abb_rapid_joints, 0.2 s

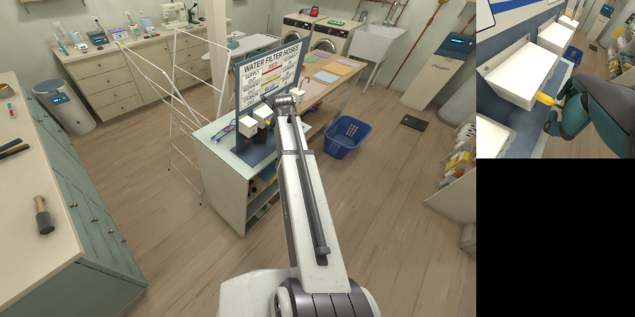R joints 0 99 126 -10 -70 55, 753 3 1090, 9 34 -94, 68 -71 -19, 10, tips 17 27 104, 17 68 105, 6 36 87, -9 31 78, -18 32 70. Torso joints 704. Base. Head 0 49. Camera 32 171 1682, 66 0 -75, 0 -100 0
MoveAbsJ [-0.4,98.5,126.0,-9.8,-69.8,55.3], vmax, fine, tool0;
g_MoveTo 9.7;
Set_thumb [17.4,27.5,104.1];
Set_index [17.4,68.4,105.4];
Set_middle [6.4,36.1,86.5];
Set_ring [-8.5,31.1,78.3];
Set_little [-18.3,32.4,70.1];
Set_torso [704.3];
Set_base [0.0,0.0,0.0];
Set_head [0.0,48.7];

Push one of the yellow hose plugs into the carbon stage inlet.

MoveAbsJ [-0.6,98.4,128.8,-9.9,-69.7,55.5], vmax, fine, tool0;
g_MoveTo 7.3;
Set_thumb [17.4,29.5,103.6];
Set_index [17.4,65.9,104.9];
Set_middle [6.2,35.8,86.5];
Set_ring [-8.5,30.9,77.5];
Set_little [-17.9,32.7,69.9];
Set_base [-0.1,0.0,0.0];
Set_head [0.0,48.6];
